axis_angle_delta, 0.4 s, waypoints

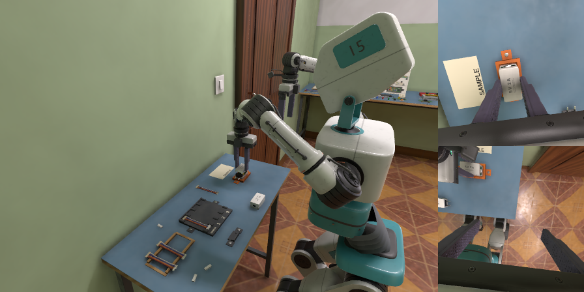R 340 -197 271, 0 0 -100, 0 -100 0, 128. L 473 -26 57, -3 -2 -100, -100 -3 3, 37. Base. Camera 27 874 635, 49 -76 -42, -85 -53 -1

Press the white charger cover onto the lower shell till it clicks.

right position: 0.0 0.0 0.0
left position: 0.0 0.0 -0.7; rotation: -0.12 0.13 -0.98 0.1; gripper: 2.8
base: 0.0 0.0 0.0
